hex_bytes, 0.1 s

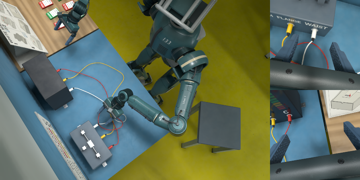R -306 1241 733, -56 72 -42, -60 0 80, 110. L -46 1294 264, -55 72 -42, -60 1 80, 65. Base. Camera 2227, 10 94 31, 99 -10 0

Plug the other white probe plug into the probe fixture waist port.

8008008008008008000008097FE6DE7F97F77FC16F800800800
